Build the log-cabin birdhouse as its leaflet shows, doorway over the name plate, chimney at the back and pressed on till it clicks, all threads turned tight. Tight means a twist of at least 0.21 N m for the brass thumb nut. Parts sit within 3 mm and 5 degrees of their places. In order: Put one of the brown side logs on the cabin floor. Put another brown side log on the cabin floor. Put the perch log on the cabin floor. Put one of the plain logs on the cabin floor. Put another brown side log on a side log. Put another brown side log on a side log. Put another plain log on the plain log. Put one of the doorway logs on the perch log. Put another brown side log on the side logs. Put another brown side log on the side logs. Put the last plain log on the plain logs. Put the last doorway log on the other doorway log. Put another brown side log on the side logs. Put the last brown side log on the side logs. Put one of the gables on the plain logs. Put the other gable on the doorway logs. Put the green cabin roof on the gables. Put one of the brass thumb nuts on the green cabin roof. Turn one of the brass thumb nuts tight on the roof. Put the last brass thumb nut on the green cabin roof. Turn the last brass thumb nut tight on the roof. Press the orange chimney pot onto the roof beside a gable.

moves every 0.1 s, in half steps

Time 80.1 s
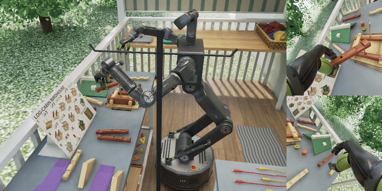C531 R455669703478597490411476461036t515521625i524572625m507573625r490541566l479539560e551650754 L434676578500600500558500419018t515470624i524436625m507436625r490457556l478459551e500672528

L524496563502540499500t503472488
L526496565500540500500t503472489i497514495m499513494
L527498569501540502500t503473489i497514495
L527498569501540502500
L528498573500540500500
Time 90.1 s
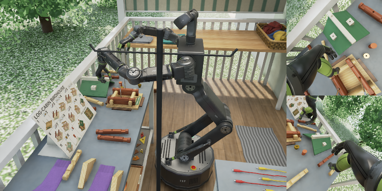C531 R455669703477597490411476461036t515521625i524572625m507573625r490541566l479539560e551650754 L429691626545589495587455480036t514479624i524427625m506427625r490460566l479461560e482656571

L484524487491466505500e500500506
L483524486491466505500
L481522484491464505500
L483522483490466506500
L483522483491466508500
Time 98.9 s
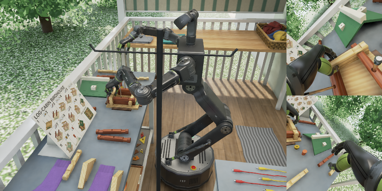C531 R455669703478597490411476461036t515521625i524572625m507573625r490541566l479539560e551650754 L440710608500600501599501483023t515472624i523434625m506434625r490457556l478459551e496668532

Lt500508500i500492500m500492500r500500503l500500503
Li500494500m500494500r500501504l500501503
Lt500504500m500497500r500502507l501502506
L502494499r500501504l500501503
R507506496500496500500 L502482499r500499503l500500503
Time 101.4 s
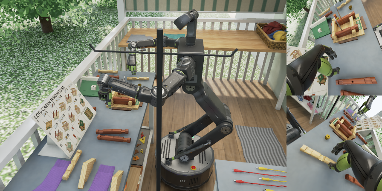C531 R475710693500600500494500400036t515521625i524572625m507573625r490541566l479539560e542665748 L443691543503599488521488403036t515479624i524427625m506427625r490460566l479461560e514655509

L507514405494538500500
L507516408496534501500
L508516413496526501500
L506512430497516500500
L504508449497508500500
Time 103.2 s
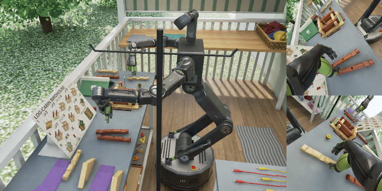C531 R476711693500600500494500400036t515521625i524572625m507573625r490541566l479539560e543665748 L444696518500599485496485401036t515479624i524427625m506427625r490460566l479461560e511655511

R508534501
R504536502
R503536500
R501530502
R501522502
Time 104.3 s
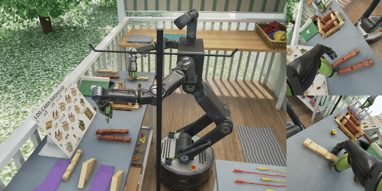C531 R476723693499600501496501400035t515522625i524572625m507572625r490541566l479539560e543669747 L444696518500599485496485401036t515479624i524427625m506427625r490460566l479461560e511654511

Rt500504499i500498500m500499500
Rt501518495i499492498m499492498r500500498l500501498
Rt499504500i500495500m500496500r500499500l500501500
Rt499500501i500497501
Rt500505499i500497499m500497499r500500501l501500500
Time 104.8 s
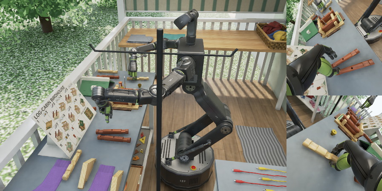C531 R476723693499600501496501400022t515529624i524566626m506567625r490540565l478540560e543669747 L444696518500599485496485401036t515479624i524427625m506427625r490460566l479461560e511654511

Rt503525490i499491496m499491496r500501498l501500498
Rt505538480i498483493m499484492r500500497
Rt505537481i498482493m499484492r500500497l500500497
Rt505536482i497479493m499481492r500500497
R501496502r500500497l500500498
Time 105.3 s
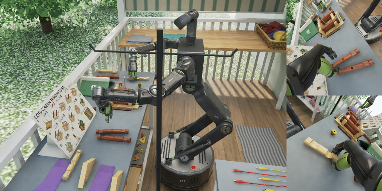C531 R476723693499600501496501400017t516533623i523566625m505566624r490540562l479540556e543669747 L444696518500599485496485401036t515479624i524427625m506427625r490460566l479461560e511654511

R501484502m500481492r500500497l501501498
R503468500t505536481i498479492r500500497l501501498
R502450496500504500500
R503436487500508500500t504535482r500501498l500500498
R501432460500518500500
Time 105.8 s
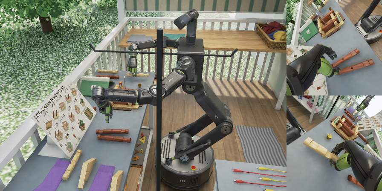C531 R476711691499600501491501400017t516533623i524565625m506565624r491541558l479541553e543666748 L444696518500599485496485401036t515479624i524427625m506427625r490460566l479461560e511654511

R500440435499530498500i497481493m499483493r499501498l500500498e486474499
R502450425499536498500t504534483l500501498
R503458429500536500500
R503464435499536498500t503533484r500502499l500501499
R501468439499536498500
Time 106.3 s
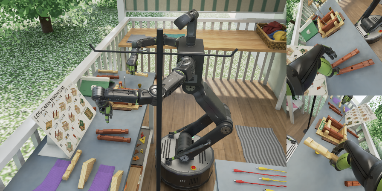C531 R476699672500600501458501409017t516533623i523566625m506565624r490542556l478542551e539660747 L444696518500599485496485401036t515479624i524427625m506427625r490460566l479461560e511655511

R502472441500536500500m499484493
R504474442500538500500
R503472445498538501500
R502472446500536500500
R502474449499536498500
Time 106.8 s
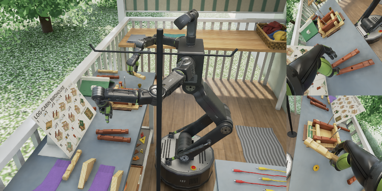C531 R476692656500600501430501429017t516533623i523566625m506565624r490543556l478542551e530656741 L444696518500599485496485401036t515479624i524427625m506427625r490460566l479461560e511655511

R502474449499538498500
R503474448500538500500
R502474446500536500500e448474444
R502474446500536500500
R502474446500538500500
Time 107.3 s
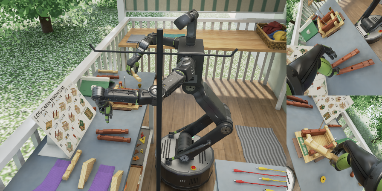C531 R476685641500600500409500458017t516533623i523566625m506565624r490543556l478542551e517651728 L444696518500599485496485401036t515479624i524427625m506427625r490460566l479461560e511655511

R503474445500538500500
R501476442500536500500
R501482439500536500500
R501494436503538500500
R503520438503538500500
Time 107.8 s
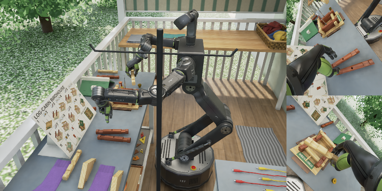C531 R476682624500600501400500493017t516533623i523566625m506565624r490543556l478542551e505645705 L444696518500599485496485401036t515479624i524427625m506427625r490460566l479461560e511655511

R502544446500536500500
R503564466498532501500e487528438 Le497500503
R503574485500528500500e494536458
R503566495500520500500e497532471
R504548499500510500500
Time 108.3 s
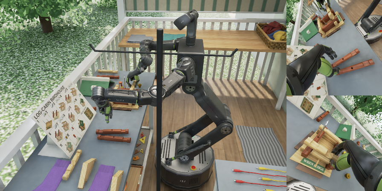C531 R476700616500600501402500518017t516533623i523566625m506565624r490543556l478542551e502653690 L444696518500599485496485401036t515479624i524427625m506427625r490460566l479461560e511655511

R504526502
hold
hold
hold
R500494494498496504500
R498492488498492507500
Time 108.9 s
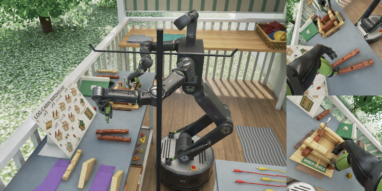C531 R476702616499600500402499518017t516533623i523566625m506565624r490543556l478542551e502655690 L444696518500599485496485401036t515479624i524427625m506427625r490460566l479461560e511655511

R499494490500494506500
hold
hold
hold
hold
R501500502506498500500
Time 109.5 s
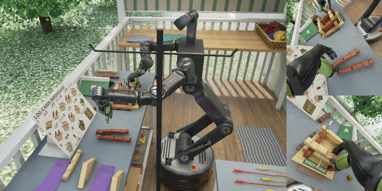C531 R476701614497600500401497515017t516533623i523566625m506565624r490543556l478542551e502654689 L444696518500599485496485401036t515479624i524427625m506427625r490460566l479461560e511655511

R502502499510498499500
hold
R503500500
R503512503
R503524503
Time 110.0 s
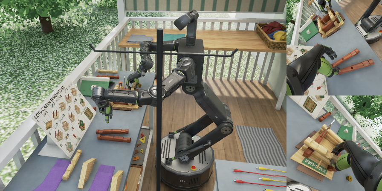C531 R476703614497600504401497514017t516533623i523566625m506565624r490543556l478542551e502654687 L444696518500599485496485401036t515479624i524427625m506427625r490460566l479461560e511655511

R501524502
R501518502
R503514503496500501500
R504510505491500502500
R504504505
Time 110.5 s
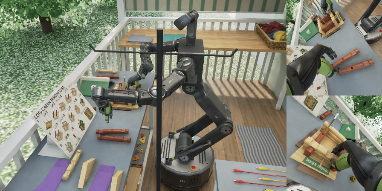C531 R475708614496600501401496514017t516533623i523566625m506565624r490543556l478542551e502658689 L444696517500599485496485401036t515479624i524427625m506427625r490460566l479461560e511655511

hold
hold
Rt502526490i499486496m500487495
Rt500509498i500495499m500496499
Rt500499500i500501500m500501500
Rt500497500i499503500m500503500
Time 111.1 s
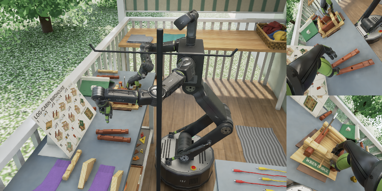C531 R476708615496600500401496514020t516531624i524566625m506566625r490543556l478542551e502658689 L444696518500599485496485401036t515479624i524427625m506427625r490460566l479461560e511655511

Rt500496500i499505500m500505500
Rt499491500i500508500m500507500r500498504l500498504
R501498502498500501500i501505500m500505500r500499504l500499503
Ri501501500m500501500r500498507l501498506
R504496502t500498500l500500503 L503498503
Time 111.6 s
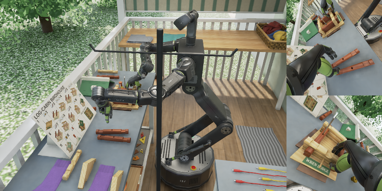C531 R475709615496600500401496514036t515522623i524573625m506573625r490541562l479540556e502659689 L444696518500599485496485401036t515479624i524427625m506427625r490460566l479461560e511655511

R503484500t500499501r500500503l500500503 L500506506e497494503
R501468502r500500502l500500502 L495514509e492498506
R501446502r500500502 L489524512
R503428503 L484538516
R502408512r500500502l500500501e498446507 L481546518
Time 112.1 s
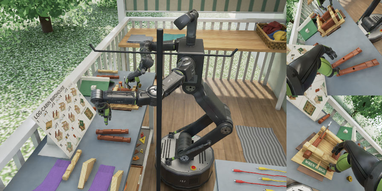C531 R476698615496600500401496514036t515521624i524573625m506572625r490541565l478540558e502653689 L441702520500599485496485401036t515479624i524427625m506427625r490460566l479461560e509656513

R501400526e503418519 L480546520
R501406548e512404542 L483540520
R502420571l501499501e523420567 L489530515
R499440589e530450582 L496512508
R498462601 L501502504
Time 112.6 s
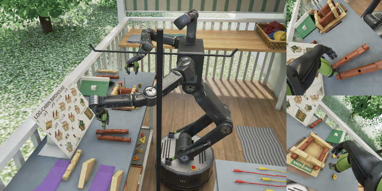C531 R475676630496600500401496514036t515521624i524573625m506572625r490540566l479539560e506633704 L436712524500599485496485401036t515479624i524427625m506427625r490460566l479461560e505660518

R498476606
R498482609
R498486609
R498488606
R497488599e562504573
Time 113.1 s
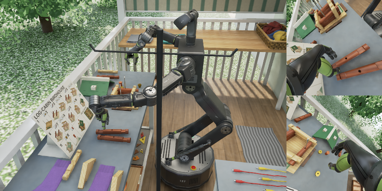C531 R474671659496600500401496514036t515521624i524573625m506572625r490540566l479539560e521635731 L436712524500599485496485401036t515479624i524427625m506427625r490460566l479461560e505660518

R498488591500500500500
R499488574
R501492554
R500494528
R501498510
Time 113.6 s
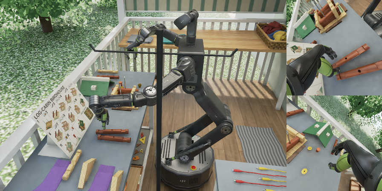C531 R473669677496600500401496514036t515521624i524573625m506572625r490540566l479539560e532636742 L436712524500599485496485401036t515479624i524427625m506427625r490460566l479461560e504660518

R501498502
hold
L503500503
L505514503
L507530505
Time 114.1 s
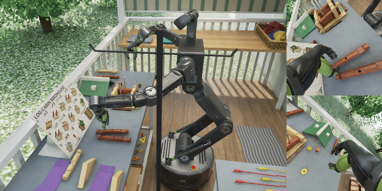C531 R473669677496600500401496514036t515521624i524573625m506572625r490540566l479539560e532636742 L436714524500599485496485401036t515479624i524427625m506427625r490460566l479461560e505661518

L505538503501500502500
L504540502
L503532500
L503524503
L503510503
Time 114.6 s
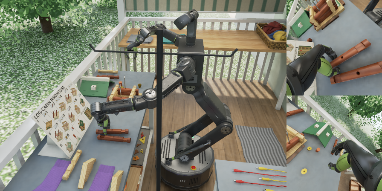C531 R473669677496600500401496514036t515521624i524573625m506572625r490540566l479539560e532636742 L437724524500599485496485401036t515479624i524427625m506427625r490460566l479461560e505665519

hold
hold
Lt500489500i500511500m500511500
hold
Lt500498500i499502500m500501500
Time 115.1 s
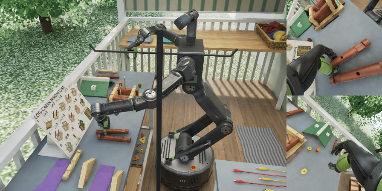C531 R473669677496600500401496514036t515521624i524573625m506572625r490540566l479539560e532636742 L437724524500599485496485401022t515472624i524435626m506436625r490460566l479461560e505665519

Lt501489497i499504498m500503498r500500499l500499499
Lt503473490i498512496m499511495r500500497l501500497
Lt506459480i497522492m499521491l501500497
Lm499520491r500500497l501500497
Li497522491m499521490r500500497l501500497
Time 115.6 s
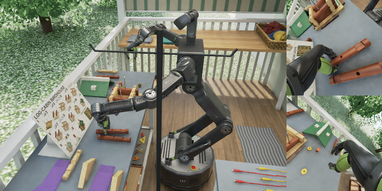C531 R473669677496600500401496514036t515521624i524573625m506572625r490540566l479539560e532636742 L437724524499599485496485401018t515468623i524435625m507435625r490460562l479461556e505665519

L503490503t505463481
L501476502t505463482i497522492m498520491r500500497l500500498
L503456503t505465483i496520492m498519491l500500498
L505438509t504467485i496519493m499518492r500499497
L506428529500502500500t504469487i497518494m500516493l500499498
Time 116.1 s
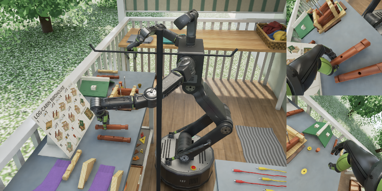C531 R473669677496600500401496514036t515521624i524573625m506572625r490540566l479539560e532636742 L437714525499599485496485401018t515469623i523436625m507436625r491460558l479461553e506662517

L509428558500504500500t504471488i499517494m499515493
L513432581502504499500t503472488r499499499e506482492
L515438589503504500500t503473489i498515494m499514494l500499499
L515442592503506500500t503474490i498515495r499499499
L513446593504506499500r500499499l500499499
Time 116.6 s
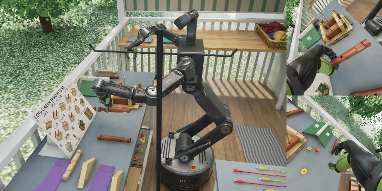C531 R473669677496600500401496514036t515521624i524573625m506572625r490540566l479539560e532636742 L440697548498599486491486401018t515469623i524436625m506436625r490459557l478459551e507658515

L514446595504506499500t503473489r500498499
L514446595504506499500
L514444595504506499500e477486525
L514444595504506499500
L516446594503506500500t503472488i497516494m500515493
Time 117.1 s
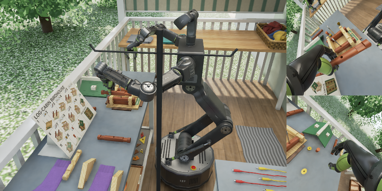C531 R473669677496600500401496514036t515521624i524573625m506572625r490540566l479539560e532636742 L443682574499599490485490402018t515469623i524436625m506436625r490457556l478459551e500655522

L514446595503506500500
L515452592503504500500
L515462589503502500500
L512482573503502500500t504471488
L508506550e485498523
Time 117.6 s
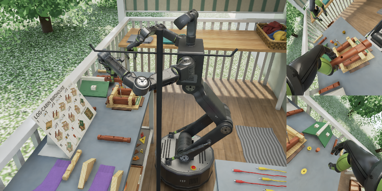C531 R473669677496600500401496514036t515521624i524573625m506572625r490540566l479539560e532636742 L446674597498600492482492402018t515469623i523436625m507436625r490457556l478459551e492653533

L505516527
L505508509
hold
hold
hold
hold
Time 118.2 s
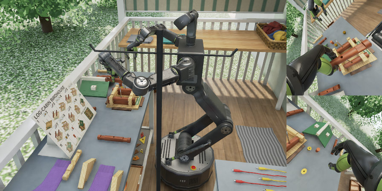C531 R473669677496600500401496514036t515521624i524573625m506572625r490540566l479539560e532637742 L447676599498600492482492402018t515469623i523436625m507436625r490457556l478459551e492653533

L500502503499500498500
L500508503496500495500
L501516502
L500520500
L502522499
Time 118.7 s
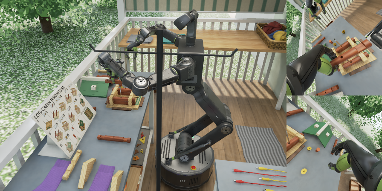C531 R473669677496600500401496514036t515521624i524573625m506572625r490540566l479539560e532637742 L446680599500600490482491402018t515469623i523436625m507436625r490457556l478459551e491654535

L503518500
L503510500
hold
hold
hold
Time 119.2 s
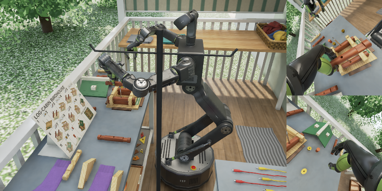C531 R473669677496600500401496514036t515521624i524573625m506572625r490540566l479539560e532637742 L446682599500600490482491402018t515469623i523436625m507436625r490457556l478459551e492656534

L504512499500498503500
L504528499498496507500
L504542499
L503550500
L503556500
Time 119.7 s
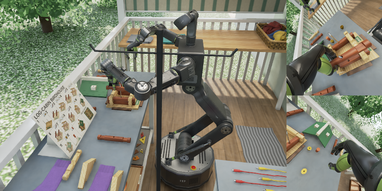C531 R473669677496600500401496514036t515521624i524573625m506572625r490540566l479539560e532637742 L447693599497599490484489402018t515469623i523436625m507436625r490457556l478459551e494660532

L503554500
L503548500
L503540500
L503528500
L500518500
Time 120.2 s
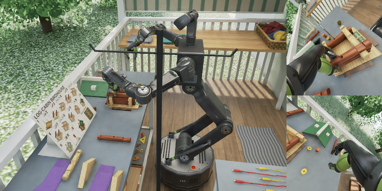C531 R473669677496600500401496514036t515521624i524573625m506572625r490540566l479539560e532637742 L447705599497599490484489402018t515469623i523436625m507436625r490457556l478459551e495666531

L500512500500500497500
L501508502499500496500
L503504500
L503500500
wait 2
Lt502484495i499508498m499508497
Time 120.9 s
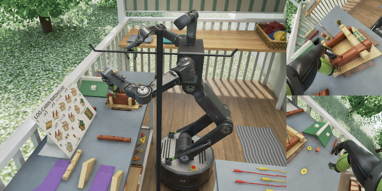C531 R473669677496600500401496514036t515521624i524573625m506572625r490540566l479539560e532637742 L447706599499599489484489402018t515469623i523436625m507436624r490457556l478459551e495667532

Lt499500500i500501500m500501500
Lt500502500i500498500m500498500
Lt500503500i500496500m500496500
Lt501507500i500492500m500492500r500501502l500501501
Lt501508500i500493500r500503503l501502505
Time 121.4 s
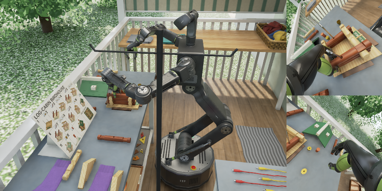C531 R473669677496600500401496514036t515521624i524573625m506572625r490540566l479539560e532637742 L447707599499599489484489402027t515474624i524431625m507431625r490457556l478459551e495667532

Lt500505500i500496500m499496500r500501505l500501504
Lr500501503l500501503
L503492500r500500502l500500502
L502480499r500500502e496484501
L500462500502498499500r500500502l501500502
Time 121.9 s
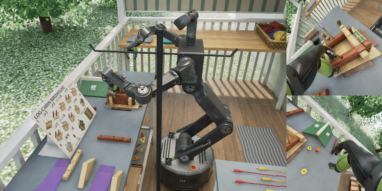C531 R473669677496600500401496514036t515521624i524573625m506572625r490540566l479539560e532637742 L447705599499599489484489402036t515479624i524427625m506427625r490459561l478461556e495665532

L499444498504496499500r500500502
L495436497507490499500r500500502l500500502
L488432492514482498500r500500502l500500502
L484436490520476499500r500500502
L481442490523472502500
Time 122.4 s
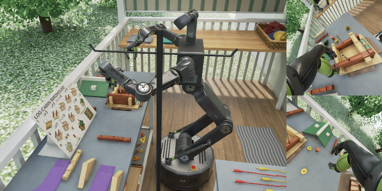C531 R473669677496600500401496514036t515521624i524573625m506572625r490540566l479539560e532636742 L444689598501600500497500400036t515479624i524427625m506427625r490459565l478461559e495661529

L481446490523472502500r500501501
L484448490521474503500
L482448491519474505500
L482448491518476503500
L482450491515480503500e508488488
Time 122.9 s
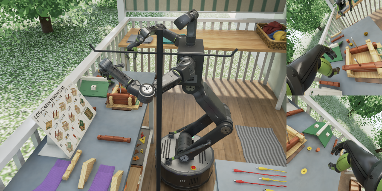C531 R473669677496600500401496514036t515521624i524573625m506572625r490540566l479539560e532636742 L438674596496598519521520404036t515479624i524427625m506427625r490460566l478461559e499659524

L485454494511486504500e502482493
L489468496505492503500e499486498
Le498496501
L501494502
hold
